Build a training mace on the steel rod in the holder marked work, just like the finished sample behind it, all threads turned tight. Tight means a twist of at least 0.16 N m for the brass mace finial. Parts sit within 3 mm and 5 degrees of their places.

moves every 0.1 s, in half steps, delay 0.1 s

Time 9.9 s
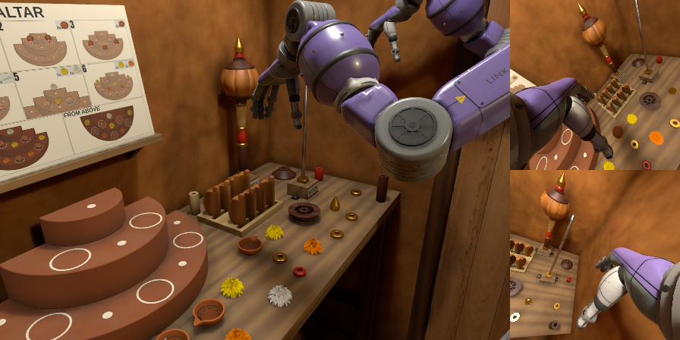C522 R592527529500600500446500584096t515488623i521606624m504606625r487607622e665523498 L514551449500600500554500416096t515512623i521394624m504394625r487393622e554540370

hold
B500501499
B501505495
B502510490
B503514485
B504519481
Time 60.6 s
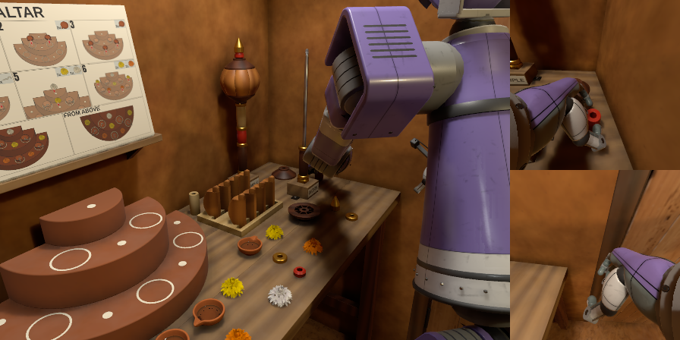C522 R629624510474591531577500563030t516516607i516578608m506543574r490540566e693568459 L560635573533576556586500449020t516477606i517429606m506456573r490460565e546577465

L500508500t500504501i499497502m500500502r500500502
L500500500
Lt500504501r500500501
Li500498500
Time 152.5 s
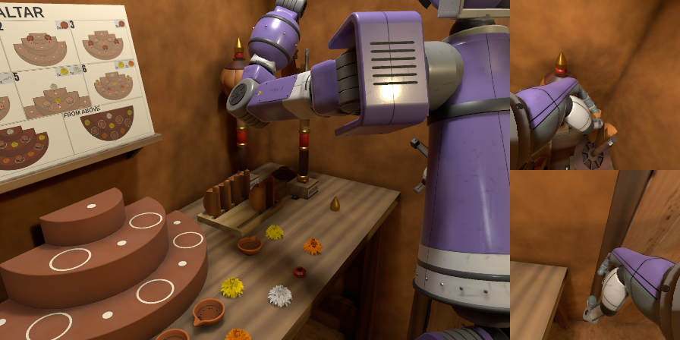C522 R629624510474591531577500564030t516516607i516578608m506543574r490540566e693568459 L529527548551569552580485442001t516464624i517441625m507455563r490457556e499546465

hold
L504504498497498497500
L508510494496498496500
L507510496496498496500
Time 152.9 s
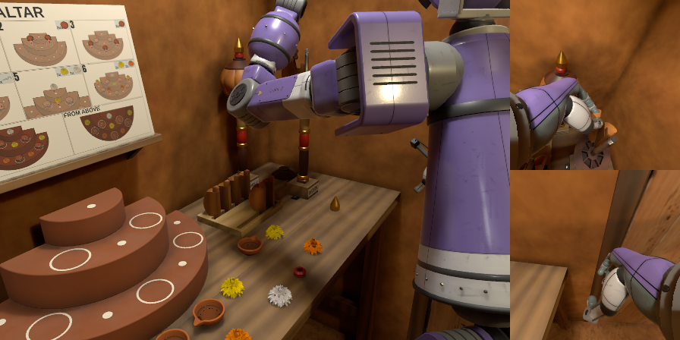C522 R629624510474591531577500564030t516516607i516578608m506543574r490540566e693568459 L530527548551569551580483443001t516464624i517441625m507455563r490457556e499546465

L503508497
L496506499
L491506497
L490506496
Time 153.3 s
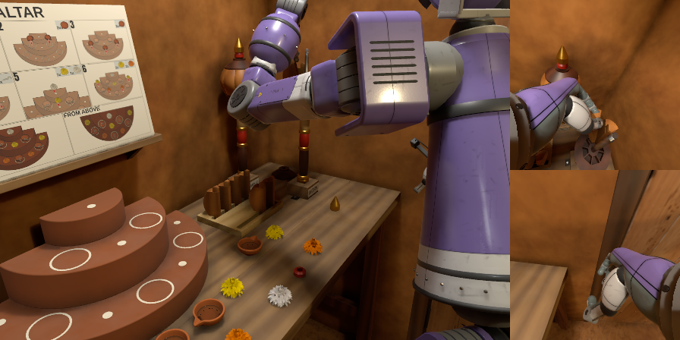C522 R629624510474591531577500564030t516516607i516578608m506543574r490540566e693568459 L530529547552569551580481443001t516464624i517441625m507455563r490457556e499548465

L491506495
L494506497
L500506500
hold
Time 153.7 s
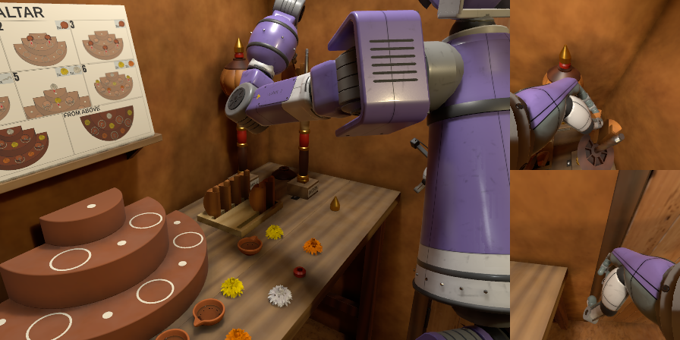C522 R629624510474591531577500564030t516516607i516578608m506543574r490540566e693568459 L528530547552569551580481443001t517464624i517441625m507455563r490457556e498548464

hold
hold
L510500501499500507500
L519498504498502514500t502485495i502516494
L523498505496506519500
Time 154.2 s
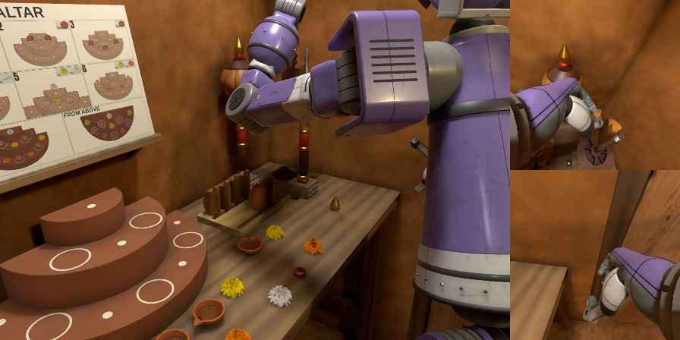C522 R629624510474591531577500564030t516516607i516578608m506543574r490540566e693568459 L529531547550570550581483444001t517464624i517441625m507455563r490457556e499548464

L521498506498510517500
L516498507499520510500
L509498508500530503500
L505498510501536501500
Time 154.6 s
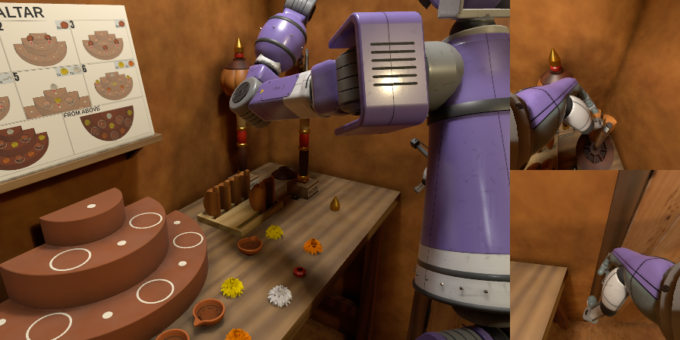C522 R629624510474591531577500563030t516516607i516578608m506543574r490540566e693568459 L534531548547577544575491435002t517465624i516441625m507455562r490457556e500546466

L505500513500538500500
L506500511500536500500
L505498510500536500500
L506500508501536499500
